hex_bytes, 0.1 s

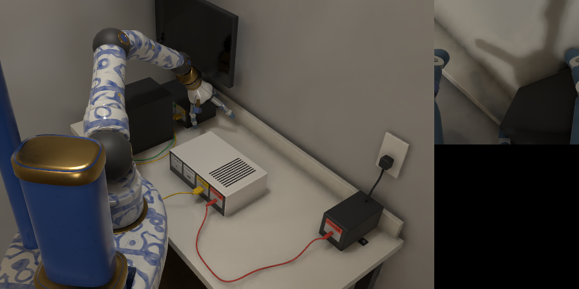R 30 942 1416, 46 86 21, -75 26 61, 142, tips 0 -82 147, 71 41 146, -75 39 145. Base. Camera 1000, 3 61 79, 100 -4 0

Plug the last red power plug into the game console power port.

81D80A7F180D8088101028008008008008008008258087FE800800800
